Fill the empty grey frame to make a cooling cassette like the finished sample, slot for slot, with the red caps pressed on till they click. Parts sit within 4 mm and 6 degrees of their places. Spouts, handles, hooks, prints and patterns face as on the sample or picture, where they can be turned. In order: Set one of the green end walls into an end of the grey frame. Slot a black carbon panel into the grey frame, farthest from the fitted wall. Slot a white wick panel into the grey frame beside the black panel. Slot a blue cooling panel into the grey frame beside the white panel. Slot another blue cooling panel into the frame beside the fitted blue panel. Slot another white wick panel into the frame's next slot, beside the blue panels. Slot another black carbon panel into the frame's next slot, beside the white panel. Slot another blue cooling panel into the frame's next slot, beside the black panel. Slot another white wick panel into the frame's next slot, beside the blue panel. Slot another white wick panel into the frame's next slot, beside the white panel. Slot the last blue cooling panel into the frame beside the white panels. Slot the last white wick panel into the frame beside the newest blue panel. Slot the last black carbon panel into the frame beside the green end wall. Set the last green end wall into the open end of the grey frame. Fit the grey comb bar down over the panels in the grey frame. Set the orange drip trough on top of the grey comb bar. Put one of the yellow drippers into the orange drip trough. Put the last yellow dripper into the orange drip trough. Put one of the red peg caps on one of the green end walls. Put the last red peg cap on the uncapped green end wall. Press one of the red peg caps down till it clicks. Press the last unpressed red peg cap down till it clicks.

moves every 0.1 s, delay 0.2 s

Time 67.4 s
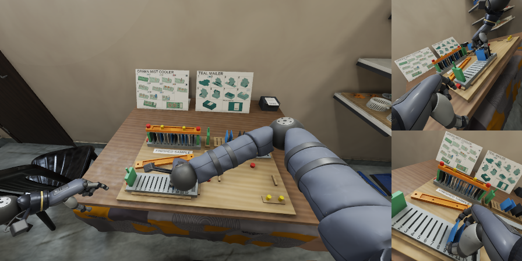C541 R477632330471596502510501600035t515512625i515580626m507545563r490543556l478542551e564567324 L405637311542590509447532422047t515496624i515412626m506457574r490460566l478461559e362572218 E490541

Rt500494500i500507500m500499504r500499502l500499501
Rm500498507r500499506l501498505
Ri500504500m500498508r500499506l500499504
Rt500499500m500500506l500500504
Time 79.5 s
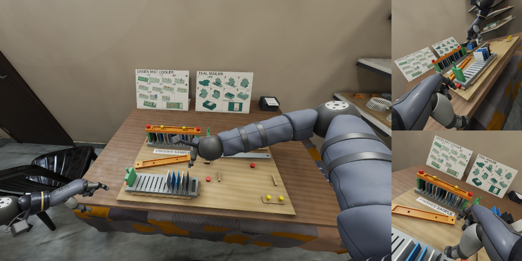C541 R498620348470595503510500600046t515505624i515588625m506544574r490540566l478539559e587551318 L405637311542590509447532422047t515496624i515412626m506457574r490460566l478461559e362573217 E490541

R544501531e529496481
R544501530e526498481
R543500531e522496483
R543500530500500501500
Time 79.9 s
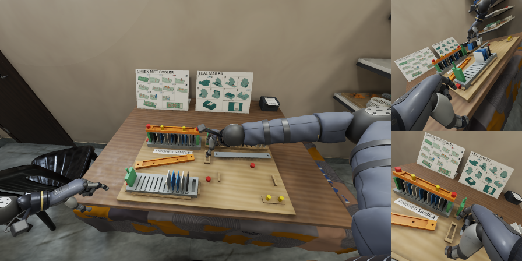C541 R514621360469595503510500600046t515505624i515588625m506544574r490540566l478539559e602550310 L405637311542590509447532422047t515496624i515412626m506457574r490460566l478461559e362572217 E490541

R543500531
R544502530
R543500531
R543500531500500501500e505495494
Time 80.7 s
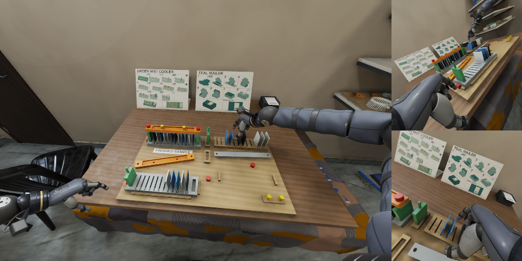C541 R554620387467594503509501600046t515505624i515588625m506544574r490540566l478539559e613547300 L405636311542590509447532422047t515496624i515412626m506457574r490460566l478461559e362572217 E490541

R508527505501500500500
R501520502
R500510500
hold
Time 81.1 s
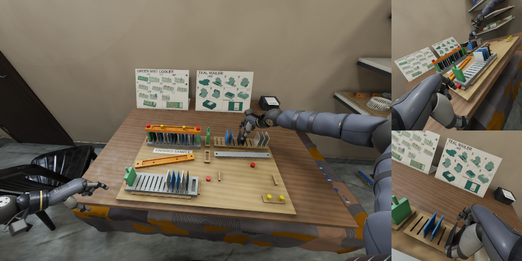C541 R563629393467594503509500600046t515505624i515588625m506544574r490540566l478539559e611552302 L405636311542590509447532422047t515496624i515412626m506457574r490460566l478461559e362572217 E490541

hold
hold
Rt500506500i500495500
Rt500512500i500488500
Rt500507500i500493500
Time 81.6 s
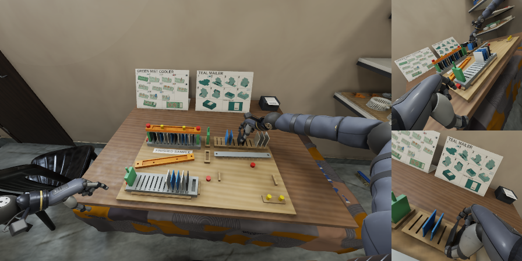C541 R563632393467594503509500600046t515505624i515588625m506544574r490540566l478539559e611553302 L405636311542590509447532422047t515496624i515412626m506457574r490460566l478461559e362572217 E490541

R500499500t500505500i500496500m500500499
Rt500508499i501493499m500500497r500500497l501501498
Rt500511499i501489499
Rm500500497r500500497l501501497
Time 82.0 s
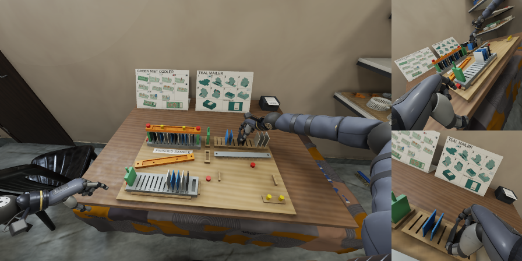C541 R563632393467594503509500600035t515512624i515581625m506544574r490540566l478539559e611553302 L405636311542590509447532422047t515496624i515412626m506457574r490460566l478461559e362572217 E490541

Rt501512499i501488499m500500497r500500497
Rm500500497l500500498
Rm500500497r500500497l500500498
Rm500500497l500500498
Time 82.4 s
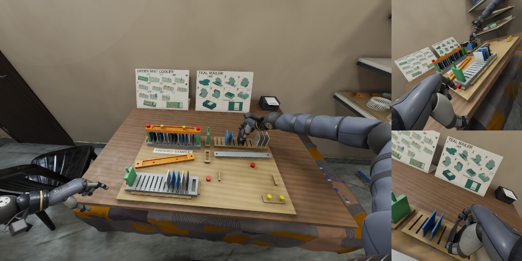C541 R563632393467594503510500600033t515513624i515579625m506544570r490540562l479540556e611553302 L405636311542590509447532422047t515496624i515412626m506457574r490460566l478461559e362572217 E490541

Rm500500497r500501497l500501498
hold
R500498500m500500497r500501498l500501498
R500490500e501493498
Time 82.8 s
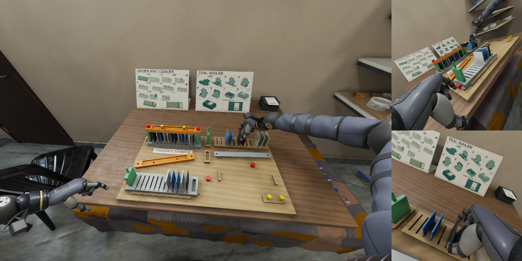C541 R563632393467594503509500600033t515513624i515579625m506544566r490540559l479540554e611553302 L405636311542590509447532422047t515496624i515412626m506457574r490460566l478461559e362572217 E490541

R500481497e505490495
R498478485m500501499r499501499l500501499e511488489
R493481472
R484485461
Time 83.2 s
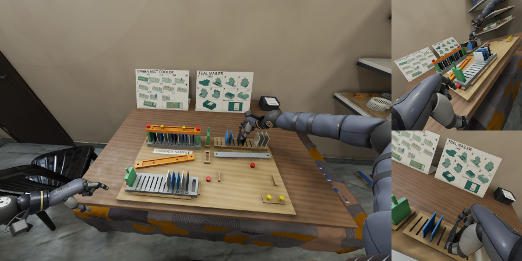C541 R563628393467594503510500600033t515513624i515579625m506544563r490541557l478541552e612552301 L405637311542590509447532422047t515496624i515412626m506457574r490460566l478461559e362572217 E490541

R474488457r500501499
R463489463
R453490472499500499500
R447491479e485495518
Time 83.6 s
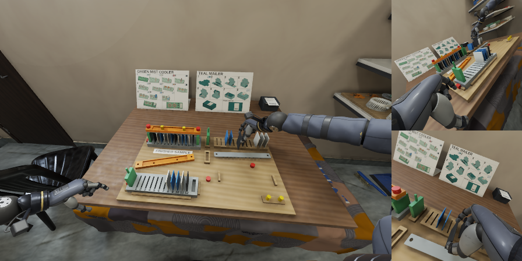C541 R557622378467594504510499600034t515513624i515579625m506545563r490542556l478542551e618549293 L405637311542590509447532422047t515496624i515412626m506457574r490460566l478461559e362573218 E490541

R446491482e479493523
R447490482e476494524
R447490482e471495526
R447491482e467495527
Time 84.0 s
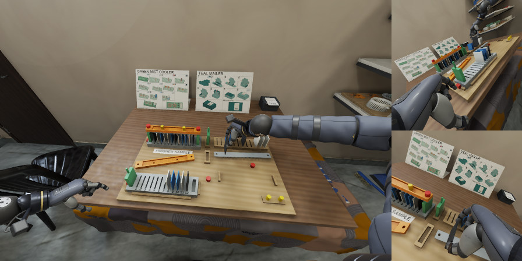C541 R538618369468595503510500600034t515513624i515579625m506545563r490543556l478542551e613548299 L405637311542590509447532422047t515496624i515412626m506457574r490460566l478461559e362572217 E490541

R447490482500499499500e462495527
R447491482e461495525
R447490482e458495523
R447490482e455494521
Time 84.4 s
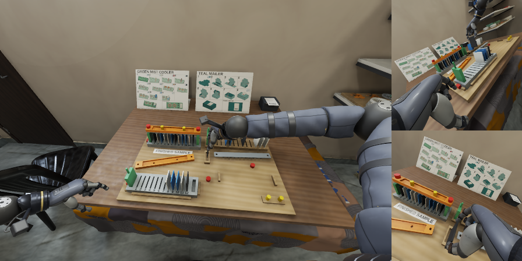C541 R513613361469595503509500600034t515513624i515579625m506545563r490543556l478542551e600546311 L405637311542590509447532422047t515496624i515412626m506457574r490460566l478461559e362572217 E490541

R447490482e451494519
R447490482e449495516
R449490481500500499500e449495512
R455490474e452495508
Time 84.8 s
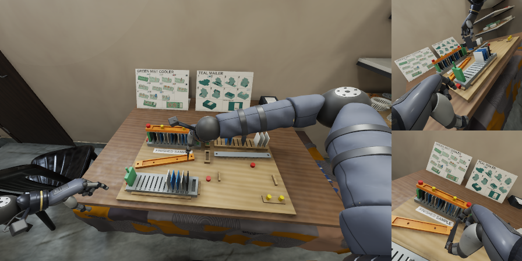C541 R490609353469595503509500600034t515513624i515579625m506545563r490543556l478542551e581543320 L405636311542590509447532422047t515496624i515412626m506457574r490460566l478461559e362572217 E490541

R463492465e460496505
R477501459e467500502
R489514459e477507502
R497532473e484518502
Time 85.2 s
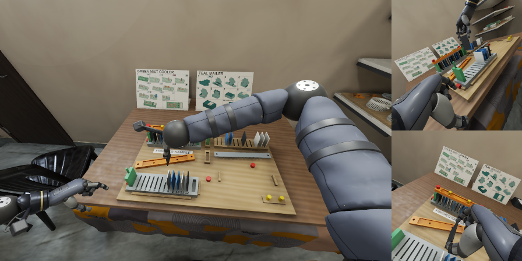C541 R472605345470595503509500600034t515513624i515579625m506545563r490543556l478542551e561541324 L405637311542590509447532422047t515496624i515412626m506457574r490460566l478461559e362572217 E490541

R499544489499500499500e487527502
R500541498e491526501
R500527500e496517501
R501513500t502512499e499507500
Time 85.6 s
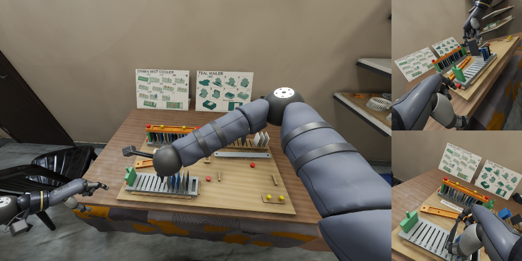C541 R467614331470595503509500600034t515513624i515579625m506545563r490543556l478542551e553547326 L405637311542590509447532422047t515496624i515412626m506457574r490460566l478461559e362572218 E490541

hold
hold
hold
R500500500
